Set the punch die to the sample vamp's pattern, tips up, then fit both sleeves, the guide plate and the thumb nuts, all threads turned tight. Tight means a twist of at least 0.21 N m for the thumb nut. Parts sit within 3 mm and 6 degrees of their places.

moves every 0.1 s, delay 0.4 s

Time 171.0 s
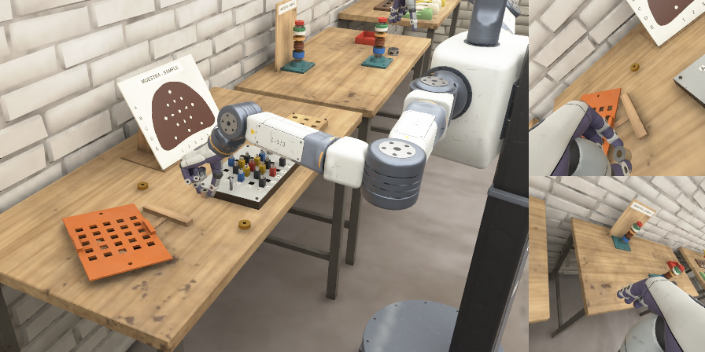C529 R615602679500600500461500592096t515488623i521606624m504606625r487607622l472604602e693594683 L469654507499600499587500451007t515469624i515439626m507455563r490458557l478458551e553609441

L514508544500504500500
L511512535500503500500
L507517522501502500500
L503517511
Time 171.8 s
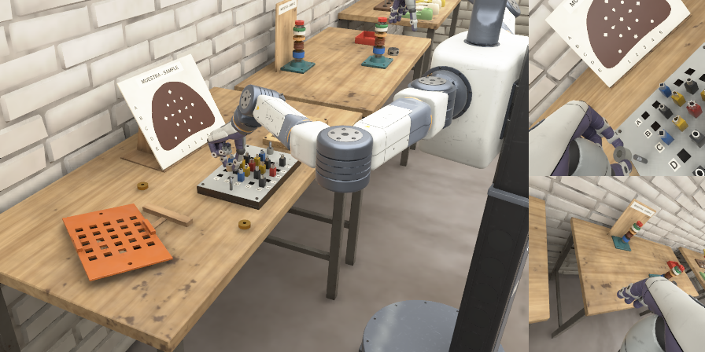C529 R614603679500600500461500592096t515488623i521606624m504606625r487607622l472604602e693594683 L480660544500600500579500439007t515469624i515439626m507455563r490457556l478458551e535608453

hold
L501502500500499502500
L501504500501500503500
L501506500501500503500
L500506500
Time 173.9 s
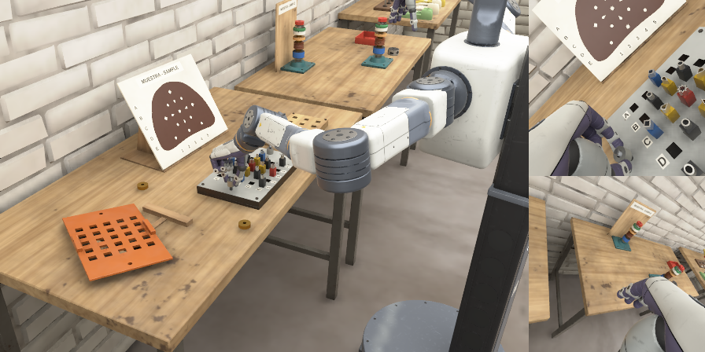C529 R614602679500600500461500592096t515488623i521606624m504606625r487607622l472604602e693594683 L480671544497600501579503439007t515469624i515439626m507455563r490457556l478458551e534609453

hold
hold
hold
hold
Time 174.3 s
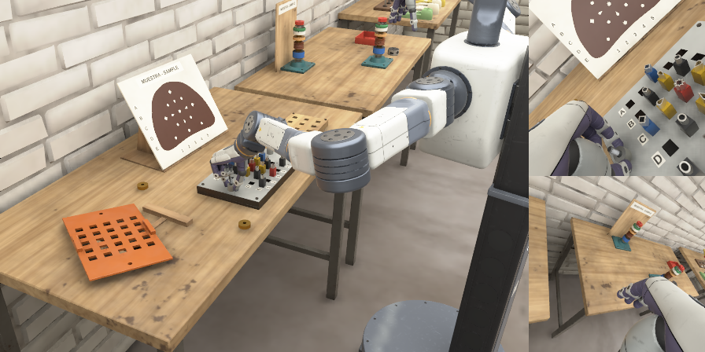C529 R614602679500600500461500592096t515488623i521606624m504606625r487607622l472604602e693594683 L480674544497600501579503439007t515469624i515439626m507455563r490457556l478458551e534609454

L500501500
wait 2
L500500500t500495499i501505499
Lt500501500i500501500
L500499500t500502500i500498500
Lt500504500i499496500
Lt500507500i499492499m500500502r500501502l500501501
Lt500506500m500499504r500500504l501503503
Lt500503500i500496500m500500505r500501504l500501504
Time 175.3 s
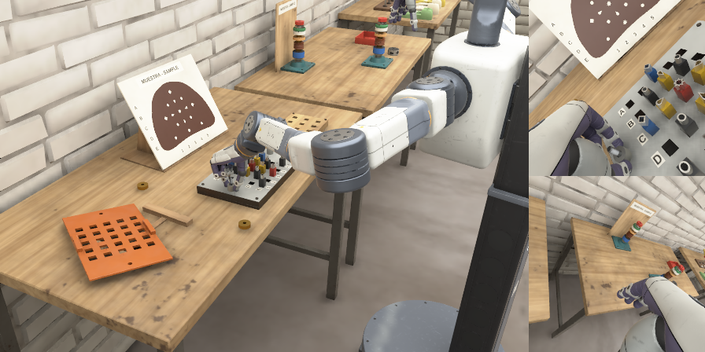C529 R615602679500600500461500592096t515488623i521606624m504606625r487607622l472604602e693594683 L480674544497600501579503439008t515470624i515438626m507455563r490457556l478458551e534609454

Lm499502508r500503504l500501503
L500492500m499502506r500503504l501500506
L500481500m500500503r500501503
L500480500m500500502r500500502
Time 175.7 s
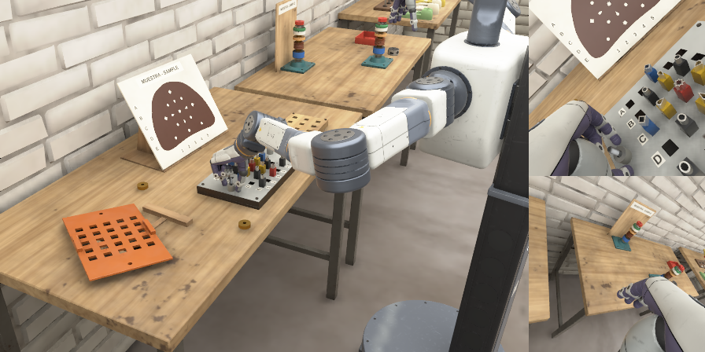C529 R615602679500600500461500592096t515488623i521606624m504606625r487607622l472604602e693594683 L480674544497600501579503439018t515476624i514431625m507455565r490457558l478460553e534609454

L501488500m500500502r500500502
Lm500500502r500500502
Lm500500502r500500502
hold
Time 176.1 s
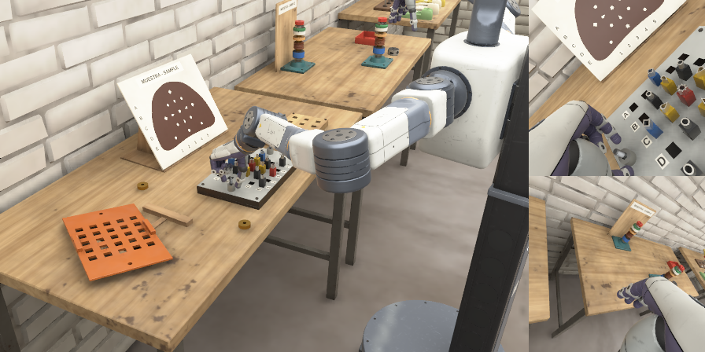C529 R614602679500600500461500592096t515488623i521606624m504606625r487607622l472604602e693594683 L480670544497600501579503439018t515476624i515430626m506456571r490460563l479461559e534609453

Lr500500501
Lt500505501i501493501m499500507
Lt500517502i502483502m499495525
Lt500529500i504473500m498470544
Lt500530498i505471497m499449542
Lt500521497i506480497m499448527
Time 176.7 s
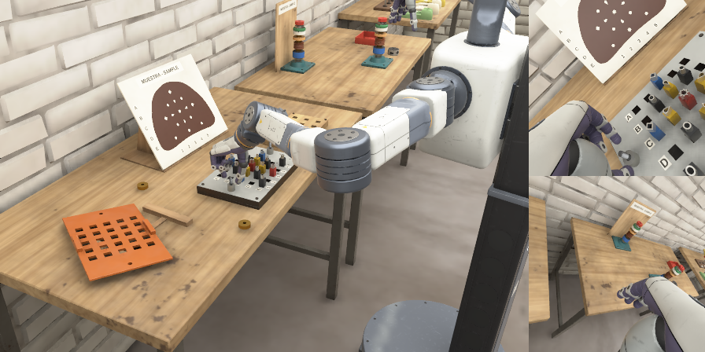C529 R614602679500600500461500592096t515488623i521606624m504606625r487607622l472604602e693594683 L480668544497600501579503439017t515476624i515430626m506457574r490460566l479460559e535609453

Li505490498m503466508
Lm502481500
Lm502491499
L499496500499501500500t500493501i501508501m501508499
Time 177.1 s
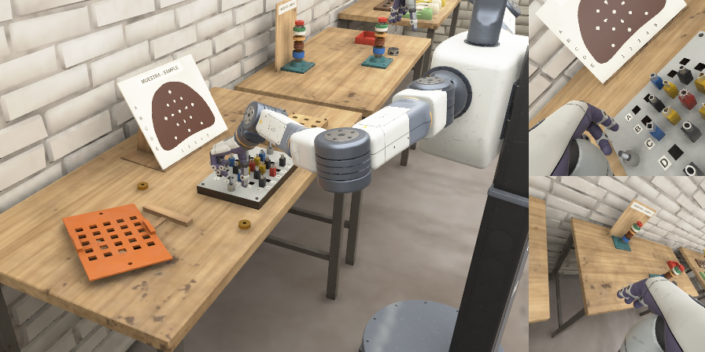C529 R614602679500600500461500592096t515488623i521606624m504606625r487607622l472604602e693594683 L480668544497600501579503439068t515502625i519404626m503433618r490460566l479460559e535609453

L496486498499504499500t500489501i500514501
L491478493498509498500t500485501i500514501m500512500
L481479483497518496500t500488500i500511500m500512500
L472484474496527495500t500488500i500511500m500512500
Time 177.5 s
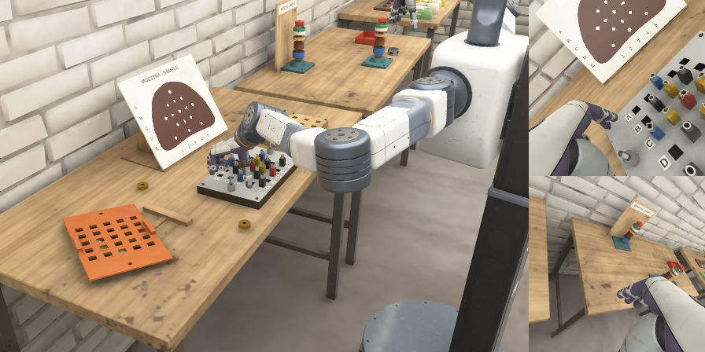C529 R615602679500600500461500592096t515488623i521606624m504606625r487607622l472604602e693594683 L480668544497600501579503439096t515512623i523394624m506395625r490460566l479460559e535609453

L467490471495533495500t500487500i500511500m500512500
L467495472494536495500t500487500i500511500m500512500
L470498475493538496500t500489500i500512500m500512500e478499521
Re501498499 L472499476493538497500t500491500i500512500m500512500e475497527
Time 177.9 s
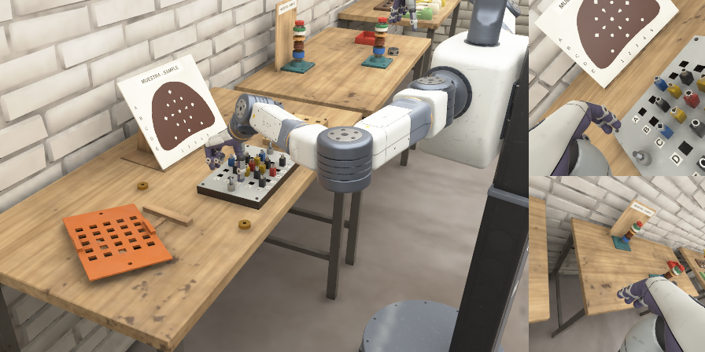C529 R615602679500600500461500592096t515488623i521606624m504606625r487607622l472604602e693594683 L477662541499600498571499430072t515497625i524410626m506409625r490460566l479460559e535608453

L474499477492538498500t500491500i500506500m500505500
L474500476492538499500t500497500i500505500m500505500
L474501476491538500500t500497500m500502500
L474502476491537501500t500498499i500504499
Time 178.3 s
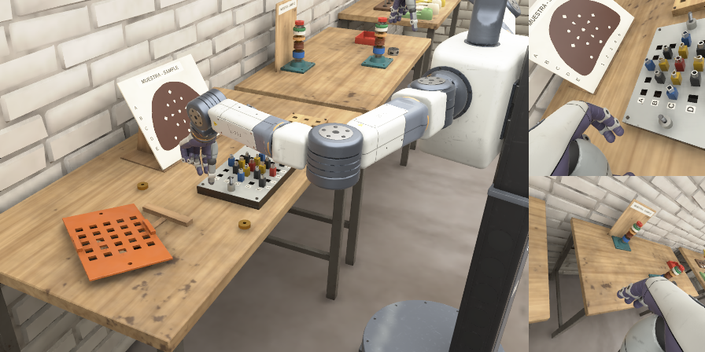C529 R614602679500600500461500592096t515488623i521606624m504606625r487607622l472604602e693594683 L465659530504599490533489406043t515483625i524424626m506425625r490460566l479460559e530608458

L474502475491537502500t501490498i499506499m500505499r500500498l500500498
L474504474491537503500t500497500i500502500m500501500r499500500l500501500
L473508473492537504500t500493499i500503500m500503499r500500499l500500499
L473514472492536505500t499503501i501497501m500498501r500500501l500500501
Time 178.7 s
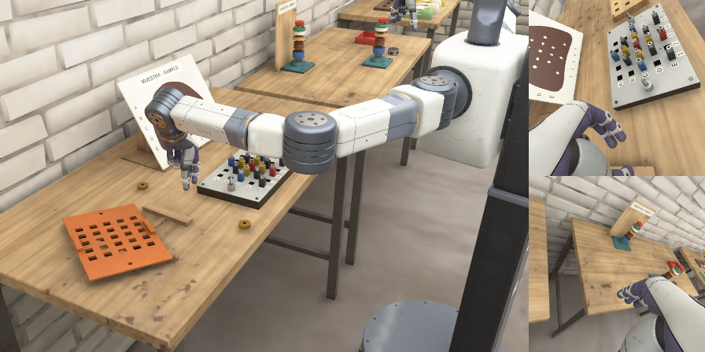C529 R615602679500600500461500592096t515488623i521606624m504606625r487607622l472604602e693593683 L455659520498598480484480403029t515476625i524432626m506432625r490460566l479460559e520608470

L476521475493532505500i500497500l500500501
L482526480494526505500i500497500
L489526488496518503500m500499500
L495522494498512502500
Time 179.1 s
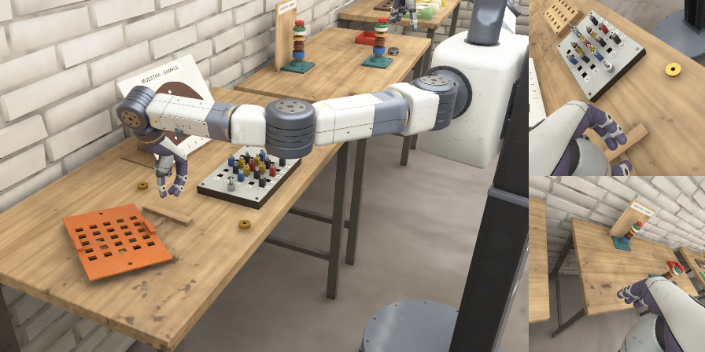C529 R615602679500600500461500592096t515488623i521606624m504606625r487607622l472604602e693593683 L444660511483595474442470425019t515470624i523436625m506435625r490460565l479461559e512607485

L498513498
L500505499499502501500
hold
L500500500
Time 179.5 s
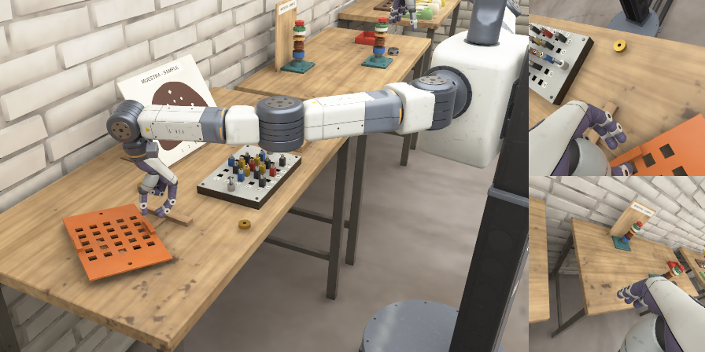C529 R614603679500600500461500592096t515488623i521606624m504606625r487607622l472604602e693593683 L437669503470592477421462452024t515472624i524433625m506434626r490460566l479461560e509610495

hold
hold
L500504500500500501500e501497496
L500508500500500502500
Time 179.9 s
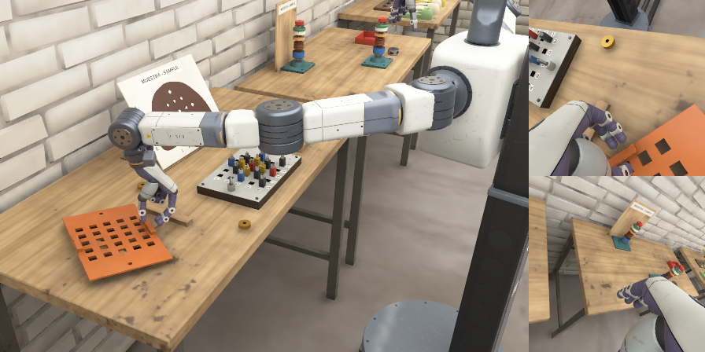C529 R614602679500600500461500592096t515488623i521606624m504606625r487607622l472604602e693593683 L436672503467592477419460456024t515473624i524433625m506433625r490460566l479461560e509612495

L500511500
L500513500
L500513500
L500511500
L500508501
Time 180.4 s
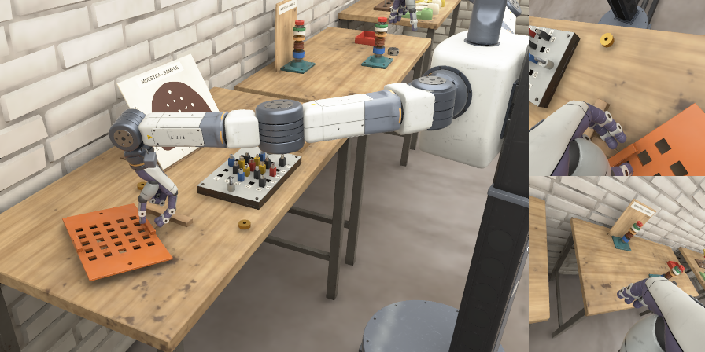C529 R614602679500600500461500592096t515488623i521606624m504606625r487607622l472604602e693593683 L436674503466591477420459456024t515473624i524433625m506433625r490460566l479461560e509611494

L500505500
hold
hold
hold
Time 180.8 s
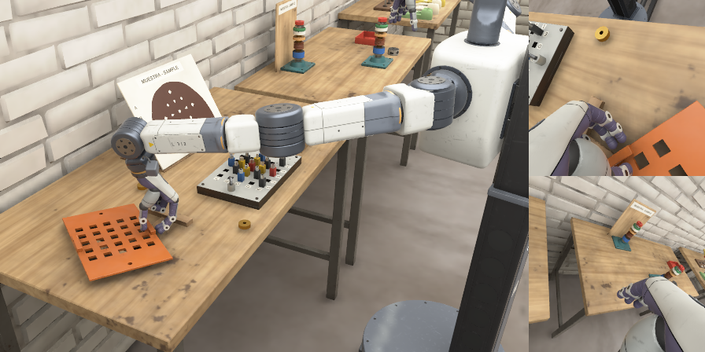C529 R614603679500600500461500592096t515488623i521606624m504606625r487607622l472604602e693593683 L436678503466591477420459456024t515473624i524433625m506433625r490460566l479461560e509613494

L500498499
L500494499i500498501m500499500
L500489500
L500486500
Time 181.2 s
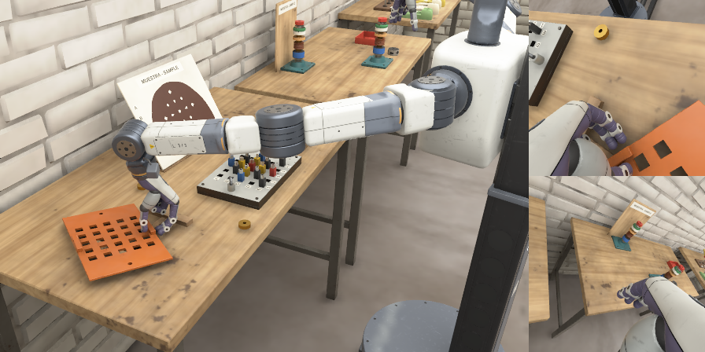C529 R615602679500600500461500592096t515488623i521606624m504606625r487607622l472604602e693593683 L436679503466591477420459456023t515473624i523434625m506434625r490460566l479461560e509614495

L500485500i500501500
L500487500
L500492500
hold
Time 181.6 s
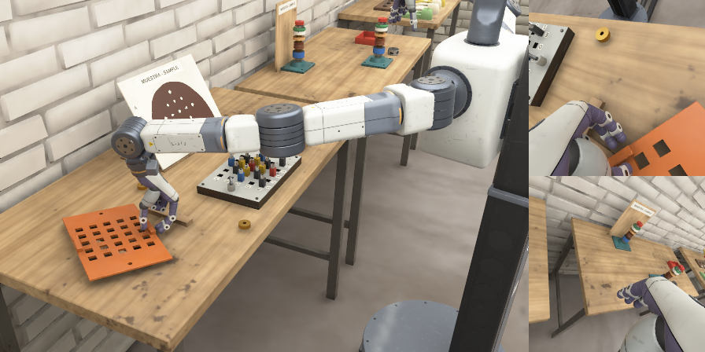C529 R614602679500600500461500592096t515488623i521606624m504606625r487607622l472604602e693593683 L436677503466591477420459456025t515473624i524432626m506433625r490460566l479461560e509613494

hold
L500500500
hold
L500492500
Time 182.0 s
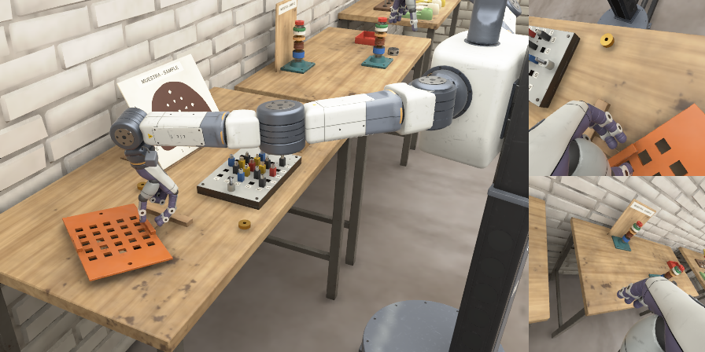C529 R615602679500600500461500592096t515488623i521606624m504606625r487607622l472604602e693593683 L436672503466591477420459456024t515473624i524433626m506433625r490460566l479461560e509611493

L500478500
L500474500
L500483500
hold
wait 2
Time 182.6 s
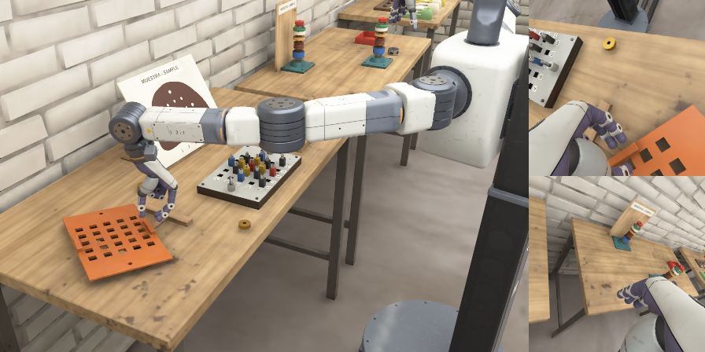C529 R614602679500600500461500592096t515488623i521606624m504606625r487607622l472604602e693593683 L436667503466591477420459456024t515473624i524433626m506433625r490460566l479461560e509610492

L500500500 B500500499
B503501489
B508502471
B514503455
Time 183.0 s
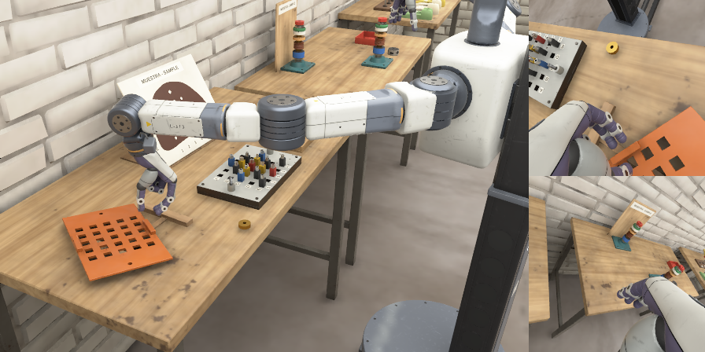C529 R614602679500600500461500592096t515488623i521606624m504606625r487607622l472604602e693593683 L436665503466591477420459456024t515473624i524433626m506433625r490460566l479461560e509608492

B516504448
B514504452
B510503465
hold
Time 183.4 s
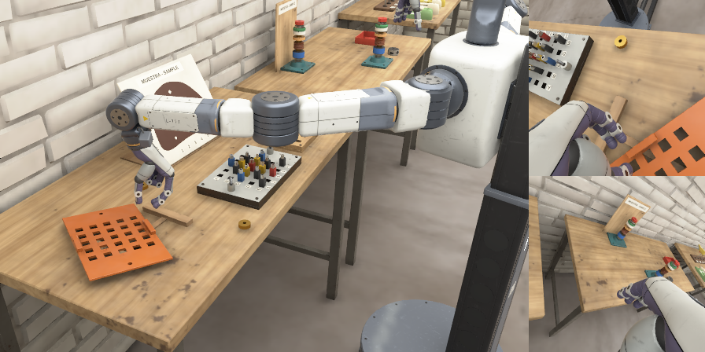C529 R620602680500600501466499594096t515488623i521606624m504606625r487607622l472604602e696593681 L432665514464591479418459461024t515473624i524433626m506433625r490460566l479461560e506608498

hold
hold
hold
hold
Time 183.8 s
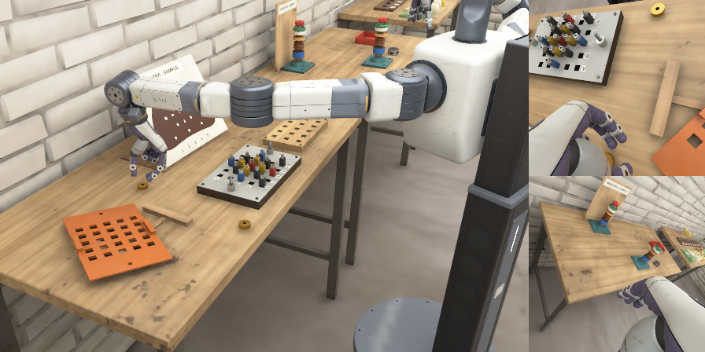C529 R631603685500600500478500597096t515488623i521606624m504606625r487607622l472604602e708593675 L424665543462591483414459471024t515473624i524433626m506433625r490460566l479461560e495608519

hold
hold
hold
L502495491500499499500
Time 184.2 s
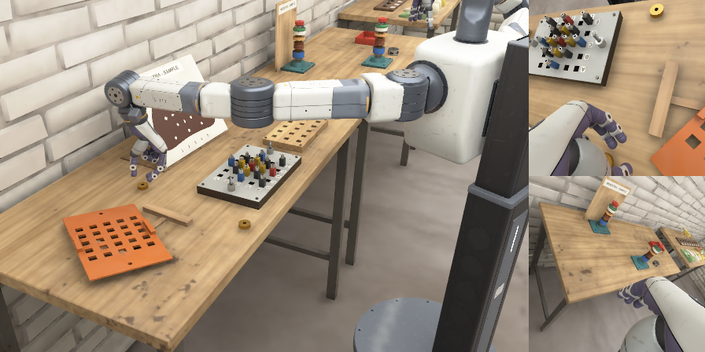C529 R630602684500600500477500597096t515488623i521606624m504606625r487607622l472604602e708593675 L424665542462591483414459471024t515473624i524433626m506433625r490460566l479461560e495608519

L505490482501498498500
L509489467501496497500
L512492457502495496500
L513496448502493494500
